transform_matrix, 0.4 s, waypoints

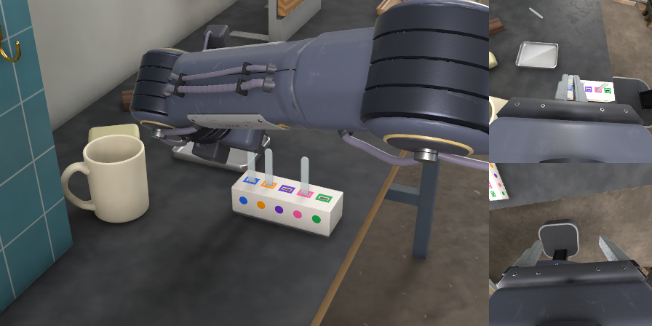R 411 -172 257, 0 0 -100, 0 -100 0, 110. L 623 103 109, 1 -77 -64, -100 -1 0, 10. Camera 255 809 552, 40 -76 -51, -89 -46 -3
right matrix: 1.000 0.000 -0.002 0.411 0.000 -1.000 0.000 -0.172 -0.002 0.000 -1.000 0.257; gripper: 0.110
left matrix: 0.009 -1.000 0.008 0.623 -0.644 -0.012 -0.765 0.103 0.765 0.001 -0.644 0.109; gripper: 0.010

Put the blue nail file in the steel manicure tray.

right matrix: 1.000 0.000 -0.001 0.411 0.000 -1.000 0.000 -0.172 -0.001 0.000 -1.000 0.257
left matrix: -0.092 -0.996 -0.001 0.630 -0.725 0.068 -0.686 0.090 0.683 -0.062 -0.728 0.159; gripper: 0.006
